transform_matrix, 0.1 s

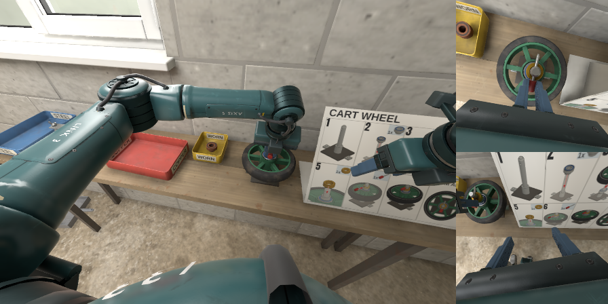R 424 -232 1023, 44 11 -89, 25 -97 1, 78. L 524 -15 938, 35 1 -94, 2 -100 -1, 14. Base. Head 14 43. Camera 110 20 1306, 71 17 -68, 24 -97 0
right matrix: 0.859 0.253 0.444 0.424 0.228 -0.967 0.111 -0.232 0.458 0.006 -0.889 1.023; gripper: 0.078
left matrix: 0.936 0.020 0.353 0.524 0.016 -1.000 0.015 -0.015 0.353 -0.008 -0.936 0.938; gripper: 0.014
base: 0.000 0.000 0.000
head: 0.240 0.750

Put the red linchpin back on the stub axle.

right matrix: 0.859 0.253 0.444 0.424 0.227 -0.967 0.111 -0.232 0.458 0.006 -0.889 1.023
left matrix: 0.936 0.020 0.352 0.524 0.016 -1.000 0.015 -0.015 0.352 -0.008 -0.936 0.938; gripper: 0.034
